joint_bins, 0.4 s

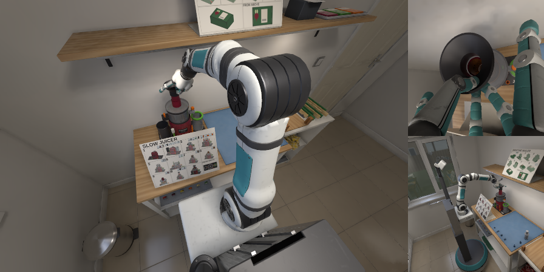R joints -1 10 100 24 36 141, 697 67 419, 57 25 -79, -72 -32 -62, 0, tips 0 -4 145, 100 -33 140, 6 8 148, -6 8 148, -89 -29 145. Torso joints 777. Base. Head -20 52. Camera 13 161 856, 58 -21 -79, -34 -94 0

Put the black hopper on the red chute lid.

128 132 136 136 117 119 17 128 129 127 128 128 128 128 128 128 128 127 127 128 128 128 128 128 128 128 128 128
